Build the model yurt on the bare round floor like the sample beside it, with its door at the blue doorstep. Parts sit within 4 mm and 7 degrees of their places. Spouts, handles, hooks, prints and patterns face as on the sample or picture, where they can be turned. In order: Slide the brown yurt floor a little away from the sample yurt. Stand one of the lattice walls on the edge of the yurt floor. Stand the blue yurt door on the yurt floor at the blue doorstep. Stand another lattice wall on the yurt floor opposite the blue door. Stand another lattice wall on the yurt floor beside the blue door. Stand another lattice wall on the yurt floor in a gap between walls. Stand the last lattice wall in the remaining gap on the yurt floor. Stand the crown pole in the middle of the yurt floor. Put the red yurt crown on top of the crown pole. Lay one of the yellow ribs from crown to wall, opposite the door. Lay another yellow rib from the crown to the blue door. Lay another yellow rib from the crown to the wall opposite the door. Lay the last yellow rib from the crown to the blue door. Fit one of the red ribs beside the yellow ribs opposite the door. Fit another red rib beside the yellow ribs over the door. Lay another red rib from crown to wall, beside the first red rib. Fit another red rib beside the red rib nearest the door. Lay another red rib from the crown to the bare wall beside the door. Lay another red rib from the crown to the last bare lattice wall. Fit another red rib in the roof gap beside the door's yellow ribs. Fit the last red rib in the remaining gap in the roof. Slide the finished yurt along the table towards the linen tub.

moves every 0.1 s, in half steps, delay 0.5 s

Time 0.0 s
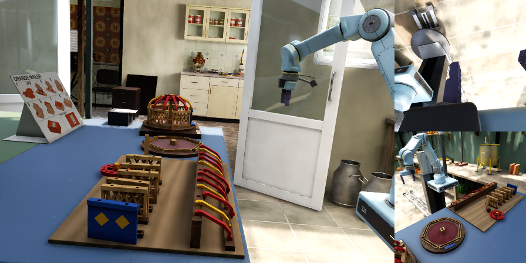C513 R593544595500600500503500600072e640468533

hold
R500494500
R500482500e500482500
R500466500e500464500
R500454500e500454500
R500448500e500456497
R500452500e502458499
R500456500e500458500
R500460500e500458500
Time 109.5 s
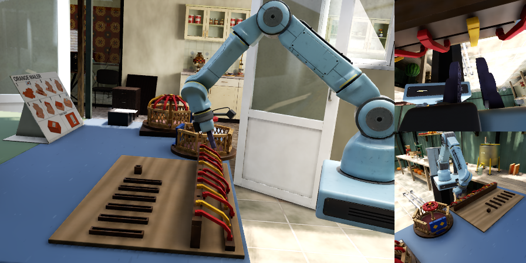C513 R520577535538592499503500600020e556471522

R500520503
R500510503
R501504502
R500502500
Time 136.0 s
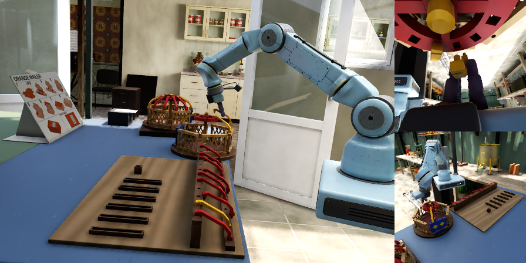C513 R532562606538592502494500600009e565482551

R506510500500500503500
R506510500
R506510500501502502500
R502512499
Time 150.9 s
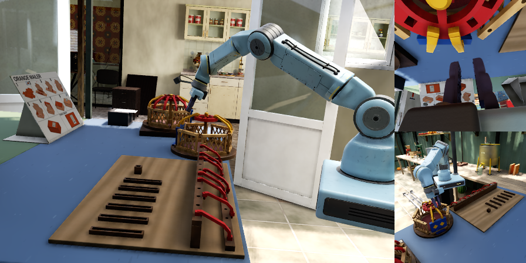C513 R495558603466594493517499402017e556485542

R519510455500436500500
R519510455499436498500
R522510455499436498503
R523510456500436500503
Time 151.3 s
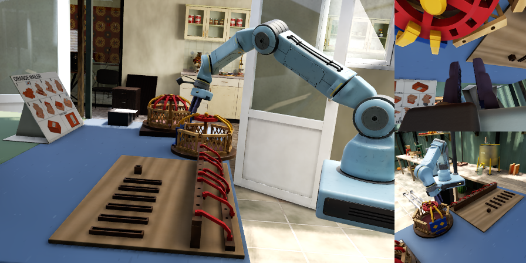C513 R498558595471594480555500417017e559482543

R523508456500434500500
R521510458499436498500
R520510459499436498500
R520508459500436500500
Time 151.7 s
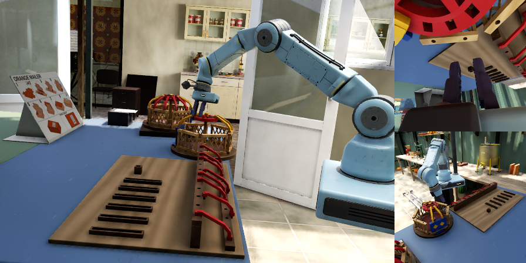C513 R503561584486593467591499457017e561480544

R521508458500436500500
R521510458499436498500
R520510459499438498500
R520510462500436500500
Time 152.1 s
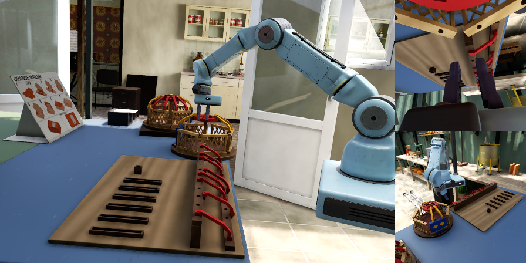C513 R508563575501593464600499499020e561479543

R520508462500436500500
R520510462500436497500
R520510462502436499500
R520510462500438500500
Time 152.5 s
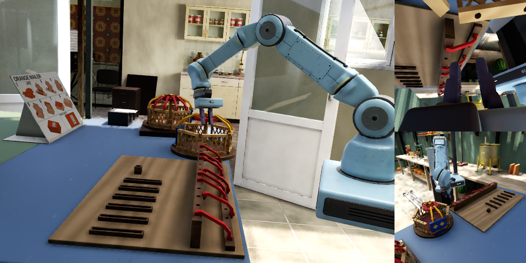C513 R512565566518593468588499547020e560477540

R517510464500442500500
R513518470502448499500
R512522474502456499500
R510530481500468497500
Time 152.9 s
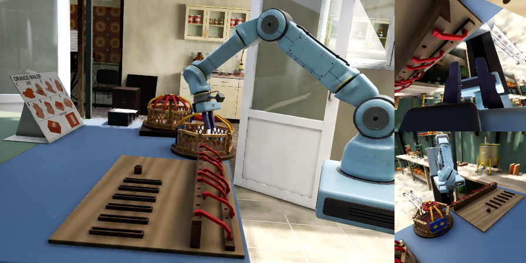C513 R517567558531593480556499583020e559474534

R505534488500480500500
R503528495500490500500
R502512499
R500504500
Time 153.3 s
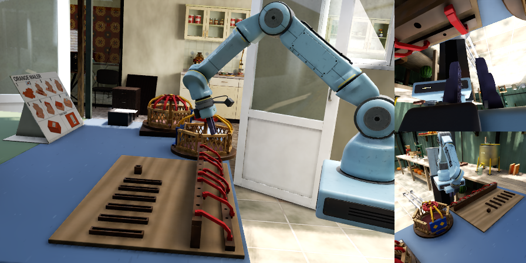C513 R520570551537593495517499599020e559470528

hold
hold
R497512508
R493524517
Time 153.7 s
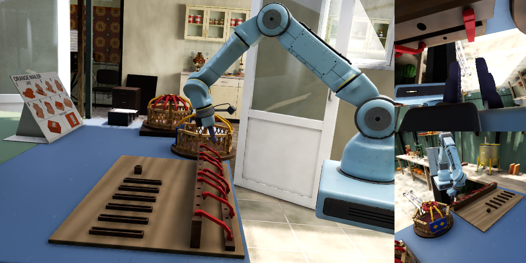C513 R521576548538592500503499600020e557471527

R492534518
R493536514
R497536508498500501500
R500530506
R501520504500500500500
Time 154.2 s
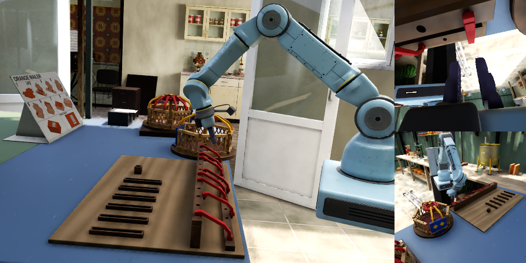C513 R521577549538593500504499600020e557472527

R500510503
R500504500
hold
R500500500500500500480
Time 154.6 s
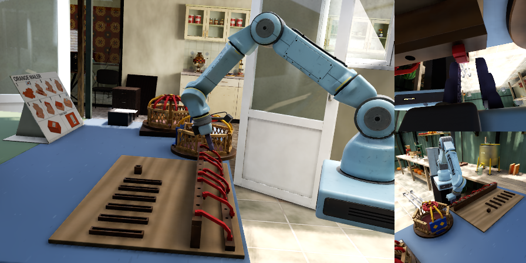C513 R520585552538593499504500600020e553478530

R500500500
hold
hold
hold
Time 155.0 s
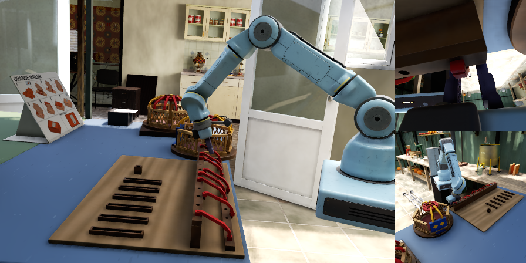C513 R520587552538593499504500600020e553480531

hold
hold
hold
R500486500
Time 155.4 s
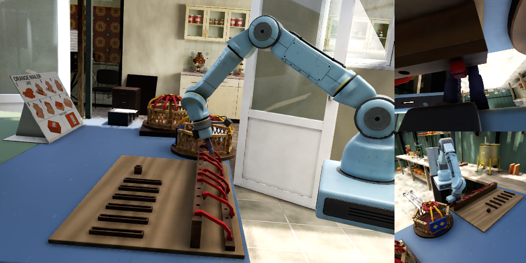C513 R520587552538593499504500600009e553480531

R500466500
R500440500
R501420504
R504404517500494500500
R509396537499488498500
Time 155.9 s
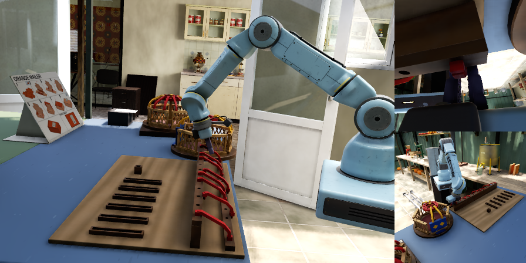C513 R520587552538593499504500600009e553480531

R511406565499482498500
R515428590500476500500
R517452607500470500500
R520466618500466500500
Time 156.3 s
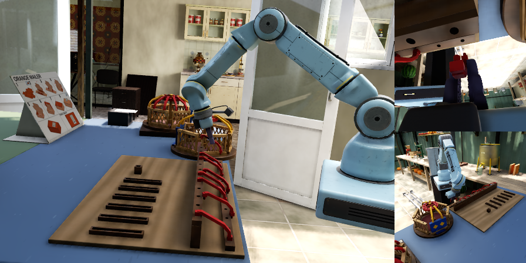C513 R520576553538593499504500600009e557473529

R520478620499466498500
R520484623500466500500
R519492619500466500500
R518502612500466500500
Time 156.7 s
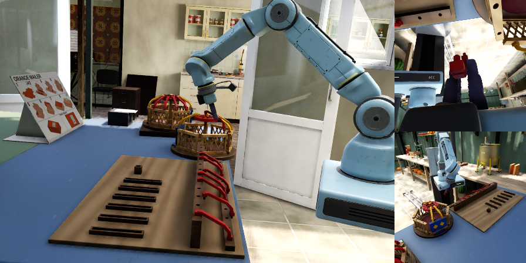C513 R522556566538593504491500600009e565466531

R513524594500472500500
R509542572500480500500
R504548541500488500500
R503546519501494502500
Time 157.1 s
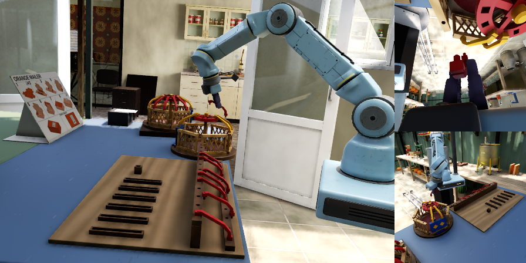C513 R526550592536593512466501594009e568469541

R501532504
R500516500
R499506498
hold
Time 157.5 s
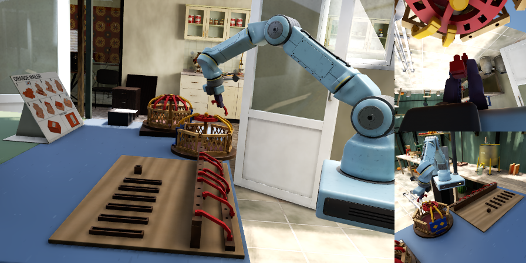C513 R529556613533593519447502585009e569479552

hold
hold
R501502502
R503506503
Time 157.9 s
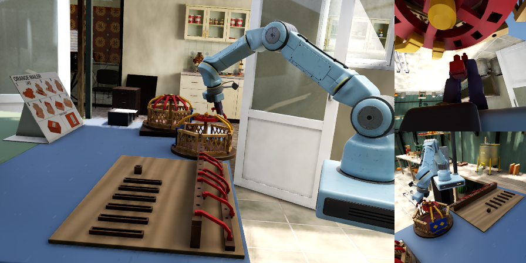C513 R530561615532593520445501584009e569481553

R504508505
R504508505501500502500
R507510505500500503500
R507510505500500503500
R504510505
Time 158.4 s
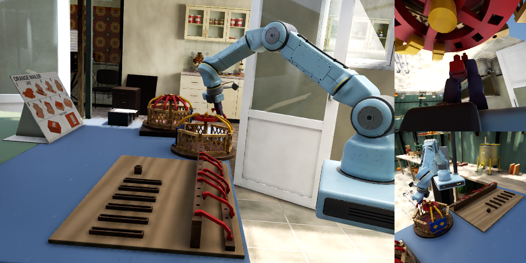C513 R530562615532593520445501584009e568481553

R501510502
R501510502
R501510502
R500510500
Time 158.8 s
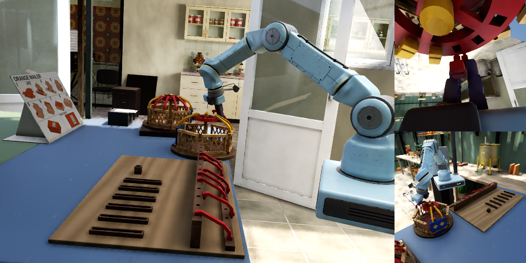C513 R531564616531593519445500584009e569481554

R500510500
hold
hold
hold
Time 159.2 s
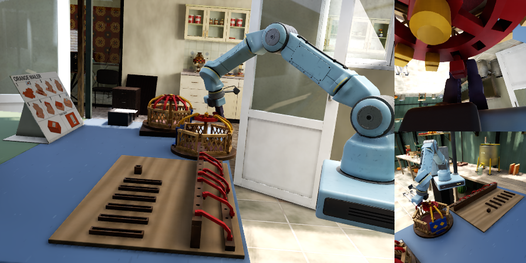C513 R531566616530593520445500584009e569482555

R500500500500500500510
R500500500500500500508
hold
hold
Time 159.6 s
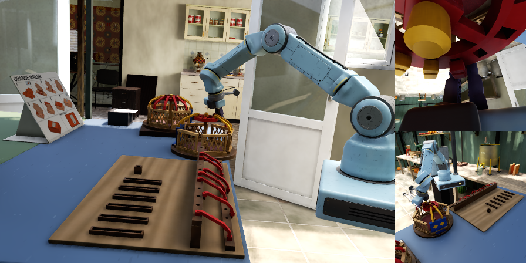C513 R531568616530593520445500584009e569483555

hold
hold
R502492496
R503482495
R502464496
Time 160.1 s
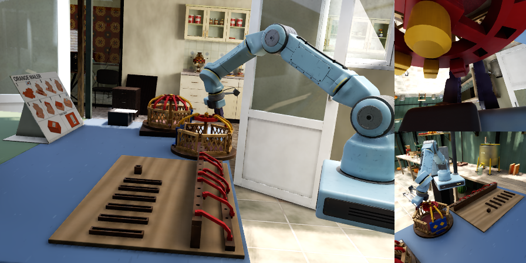C513 R531568616530593520445500584017e569483556

R500448497
R497442479500504500500
R495448454500508500500
R490472421500514500500e504460462
R486498396500520500500
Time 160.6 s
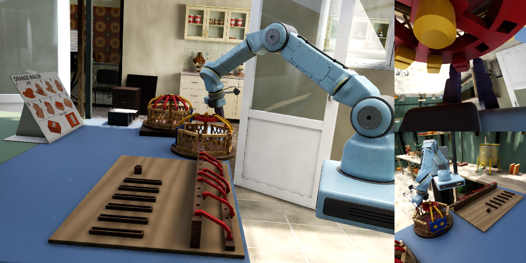C513 R532566615530593520445500584017e569481555

R485518386500522500500
R484526384499524498503
R484530384499524498503
R484530384500522500500
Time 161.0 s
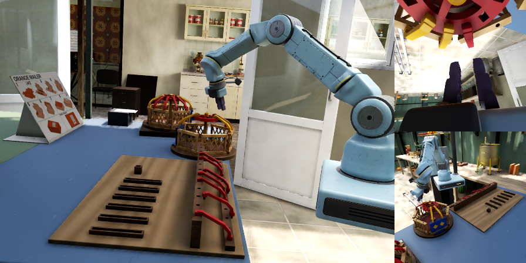C513 R531555611531593519448500585017e571474550

R484530387500522500500
R484530384499522498500
R484532384499522498500
R484530384502522499500
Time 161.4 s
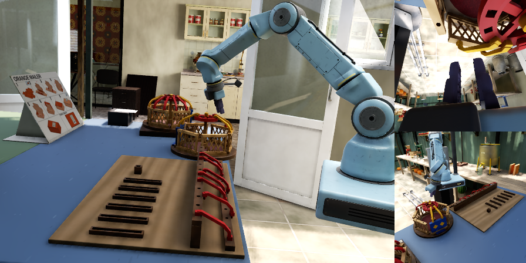C513 R528557587534593514462500593020e570467540

R485528391502522499500
R485530394499520498500
R487530406497518500500
R490528421500514500500
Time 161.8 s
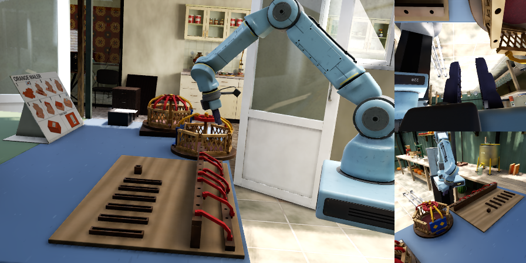C513 R525563562536593508478500598020e565465530

R493526443500510500500
R493526458500508500500
R497520481
R499512493
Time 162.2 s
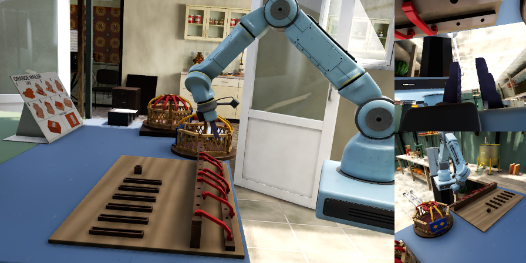C513 R522570537538593503495499600020e560466520

R500504500
hold
hold
R498508510
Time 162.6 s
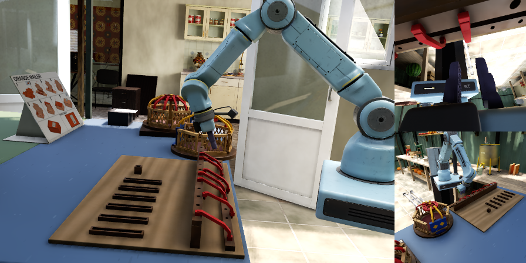C513 R520576523538592499504499600020e555469515

R497518518498500501500
R496528520
R497534515
R498534510
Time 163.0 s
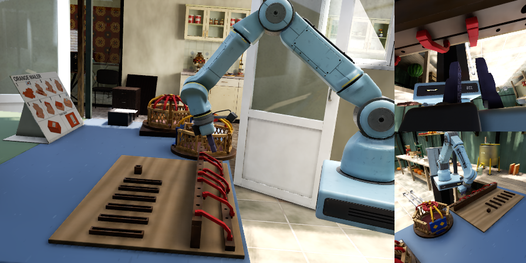C513 R520577523538592499504499600020e555469515

R500528506
R500518503
R501510502
R501504502
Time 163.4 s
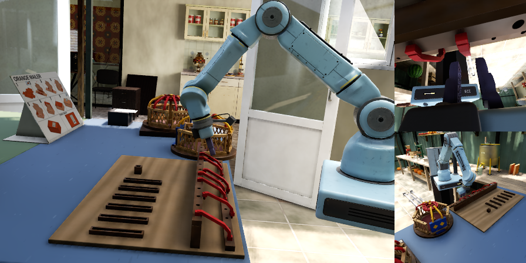C513 R519582526538593499504500600020e553471517

R500502500
hold
R500500500500500500480
hold
